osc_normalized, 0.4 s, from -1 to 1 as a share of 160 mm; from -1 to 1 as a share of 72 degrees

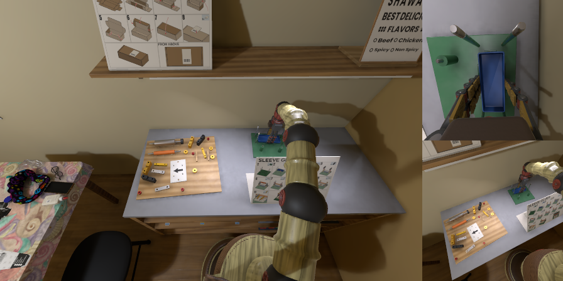R 844 -45 44, 1 1 -100, 99 15 1, 60. Base. Camera 55 208 932, 60 14 -79, 22 -98 0

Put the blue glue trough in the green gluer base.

[-0.006, -0.004, -0.012, 0.000, 0.000, 0.000, 0.16, 0.000, 0.000, 0.000]
